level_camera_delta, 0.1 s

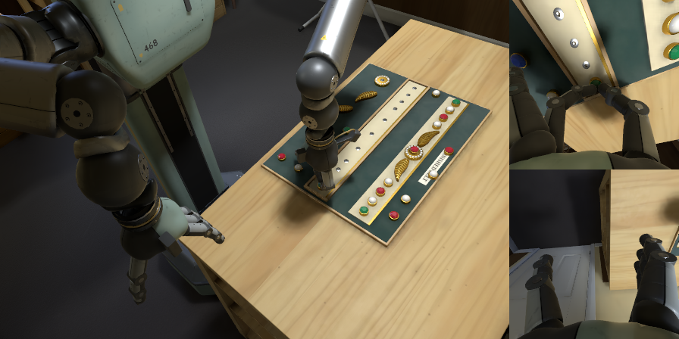R -211 560 271, 0 100 0, 69 0 72, 126, tips 0 -75 145, 23 74 147, 0 74 147, -23 74 147. L 48 782 564, 1 100 0, 29 -1 -96, 1, tips 0 15 144, 23 -99 132, 0 -4 140, -23 -99 132. Base. Camera 822, -12 78 61, 99 15 0

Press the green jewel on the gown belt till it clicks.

R501500498500500500500 L501492499501500500526t500509501i500498498m500481507r500498498 B500500500
